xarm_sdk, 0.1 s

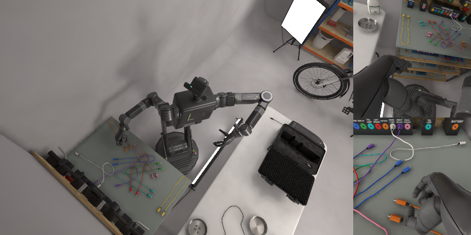R 10 -559 56, 48 26 -83, 26 -95 -15, 9, tips 17 30 106, 18 64 108, 7 44 74, -10 40 66, -21 39 60. L 235 135 258, -63 -41 -66, -71 65 26, 96, tips 15 12 123, 21 -106 124, 4 -106 125, -13 -107 122, -28 -104 102. Base. Camera 681 -562 1720, -41 26 -87, 33 94 13
right.set_servo_cartesian([10.3, -558.9, 56.4, -169.7, -32.0, 9.6])
right.set_gripper_position(83)
right.move_thumb(17.4, 29.6, 106.3)
right.move_index(17.5, 64.3, 107.8)
right.move_middle(6.5, 43.7, 74.4)
right.move_ring(-9.6, 40.3, 66.2)
right.move_little(-21.2, 39.0, 59.6)
left.set_servo_cartesian([234.9, 134.7, 257.8, 158.2, -44.5, -116.9])
left.set_gripper_position(850)
left.move_thumb(15.0, 12.0, 123.1)
left.move_index(21.1, -105.7, 124.2)
left.move_middle(4.0, -106.2, 125.3)
left.move_ring(-12.5, -106.9, 121.5)
left.move_little(-28.1, -104.4, 102.2)
base.move(0.0, 0.0, 0.0)

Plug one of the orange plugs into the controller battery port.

right.set_servo_cartesian([4.9, -556.6, 44.3, -169.3, -31.8, 11.0])
right.move_thumb(17.4, 29.8, 106.6)
right.move_index(17.3, 65.0, 107.5)
right.move_middle(6.5, 43.7, 74.2)
right.move_ring(-9.7, 40.6, 65.5)
right.move_little(-21.5, 39.6, 59.1)
left.set_servo_cartesian([234.7, 134.6, 257.9, 158.1, -44.6, -116.9])
base.move(0.1, 0.1, 0.0)
